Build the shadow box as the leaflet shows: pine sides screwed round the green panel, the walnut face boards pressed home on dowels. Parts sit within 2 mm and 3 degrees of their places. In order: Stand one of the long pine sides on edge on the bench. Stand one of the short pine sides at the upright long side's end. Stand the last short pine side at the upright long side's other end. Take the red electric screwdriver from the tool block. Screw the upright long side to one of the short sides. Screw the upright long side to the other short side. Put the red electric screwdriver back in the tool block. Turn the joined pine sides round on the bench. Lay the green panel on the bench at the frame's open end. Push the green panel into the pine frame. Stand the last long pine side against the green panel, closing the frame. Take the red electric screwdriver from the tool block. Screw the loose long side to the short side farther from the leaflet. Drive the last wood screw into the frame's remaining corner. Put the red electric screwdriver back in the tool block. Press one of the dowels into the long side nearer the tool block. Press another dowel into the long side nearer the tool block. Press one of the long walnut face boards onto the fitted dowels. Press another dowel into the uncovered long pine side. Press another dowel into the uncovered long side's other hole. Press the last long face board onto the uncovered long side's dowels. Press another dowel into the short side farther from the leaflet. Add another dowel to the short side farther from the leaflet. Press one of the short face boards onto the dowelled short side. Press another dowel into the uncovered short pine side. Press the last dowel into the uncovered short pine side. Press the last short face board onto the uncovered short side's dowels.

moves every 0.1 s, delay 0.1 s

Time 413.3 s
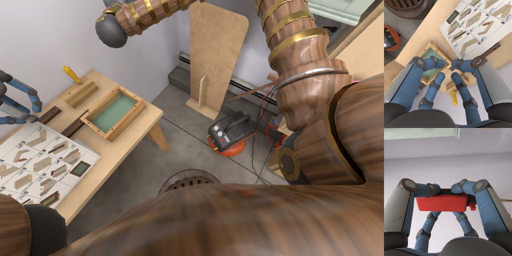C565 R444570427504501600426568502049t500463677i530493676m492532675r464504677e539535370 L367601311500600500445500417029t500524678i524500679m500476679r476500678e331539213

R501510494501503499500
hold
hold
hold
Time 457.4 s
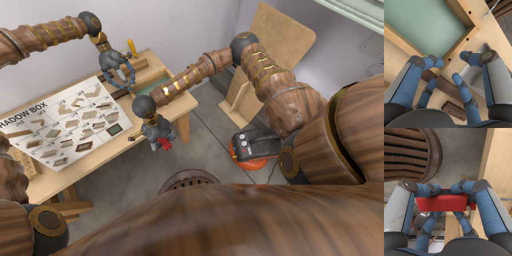C565 R460676318502600497518503598048t500464676i530492675m493532675r465506677e548589370 L410656391520594472554466423085t500550683i527500679m500445679r473500679e364561315

hold
L501486499t500481496i497500500m500506500r503500500
R501498500 L501471499t500476496m500512500
R501493501e500493502 L501458499t500479497m500512500e501480500
R501488503501498499500 L501450499t500491499m500513500e502475500
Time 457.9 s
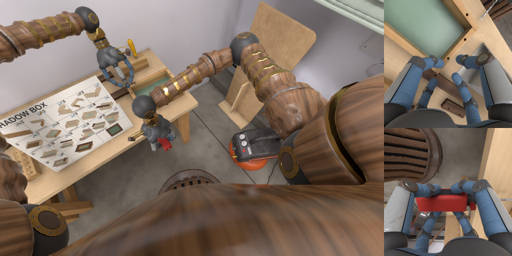C565 R460676318502600497518503598048t500464677i530492675m493532675r464506677e548588370 L410648391520594472554466423057t500530680i525500679m500453679r475500679e363555313

R500484505502492498500 L502446499t500497499m500513500e503475500
R500483506503487497500 L502447499m500513500e505475501
R500482506504484496500t501527485i462510473m503461473r543490472 L501448499m500513500e506476501
R499480507505483496500 L501447499t500497499i496500498m500503498r505500498e507477502
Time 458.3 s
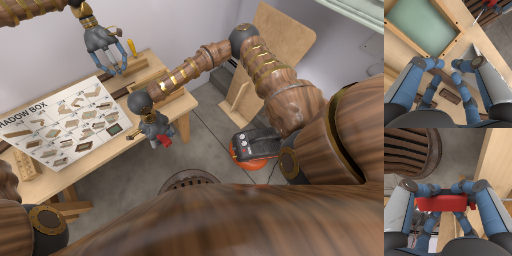C565 R460669321506600501504499600048t500464676i530492675m493532675r464506677e543579371 L410625391520594473554466423036t500524679i524500679m500468679r476500679e363541311

R500479507505483496500 L501447499t500492497i488500495m500507495r512500495e508478502
R500479508505483495500 L500447497t500501500i499500500m500502499r501500500e507478500
R500478509504483495500 L496450490500502500500t500498499i496500498m500508498r504500498e502478494
R499477511503483494500 L488457482501503501500t500504502i507500503m500501503r493500503e494478485
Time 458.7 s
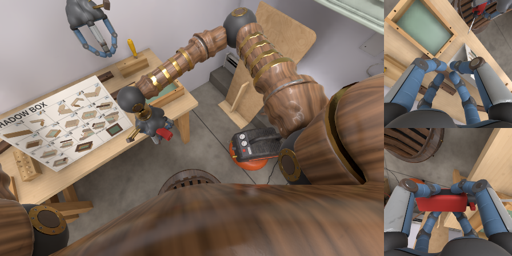C565 R460661324511599509481493598048t500464677i530492675m492532675r464505677e538571372 L409604390520594473554466423026t500520677i517500676m500475676r483500676e364533310

R498477512503484493500 L481470471503505501500i505500502m500500502e483482474
R498477513503484494500 L474484462504507502500e475487464
R498477514503483494500 L470496457504507502500e472492460
R499477516503483495500 L470503457504507501500e472496458
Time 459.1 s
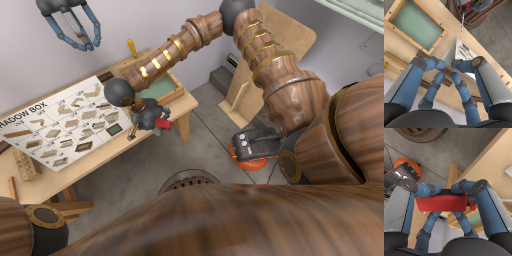C565 R459650331517597518452492588048t500464677i530492675m492532675r464505677e533558371 L399591377515596477547472416028t500523679i523500678m500476679r477500679e353522291

R499479518504483496500 L470506458504507501500e474499457
R499480520505483498500 L471505458504507502500e477500456
R498480522505483499500 L471505457504507502500e479501455
R498481524505483500500 L471505457504507502500e481502454
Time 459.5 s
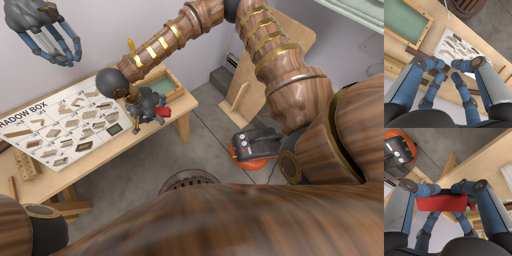C565 R458641340516595528430491571048t500464677i530492675m492532675r464505677e535549371 L385593359510598482539480410028t500523679i523500678m500476679r476500679e342520269

R497483525505482501500 L471505457504507502500e483504453
R497484527505482502500 L471505458504507501500e486504452
R496485528505483502500t501527486i462511473r543490472 L470505458504507501500e488506450
R495485530506483502500 L470505458504507502500e491506449
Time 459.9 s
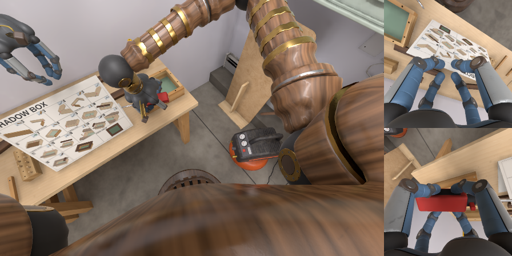C565 R456635352505593537414485549048t500464677i530492675m492532675r464505677e543542372 L371596340506599489529487405028t500523679i523500678m500476679r476500679e335521245

R494486531506483502500 L471505457504507502500
R493486532506483502500 L471506457504507502500
R492487533507484501500e517491499 L470506457504506502500e499511448
R490488533507484500500e513490498 L471505459504506502500e502510449
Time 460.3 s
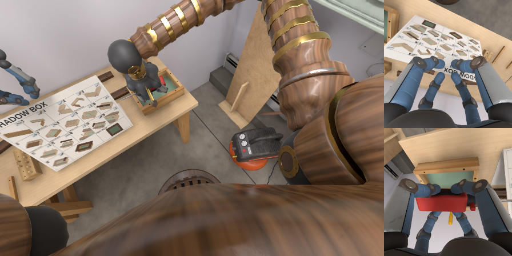C565 R452629367492589545405480523048t500464677i530492675m492532675r464505677e552537371 L357599322503600495518495402028t500523679i523500678m500476679r476500679e333525220

R489487533508483499500e510490498 L476504465503506502500e503511458
R488487534509484499500e507491498 L482503473502505502500e503509469
R486487534509485499500t501527486m504461472r544490472e504492498 L491501485
R485486534510485498500e501492498
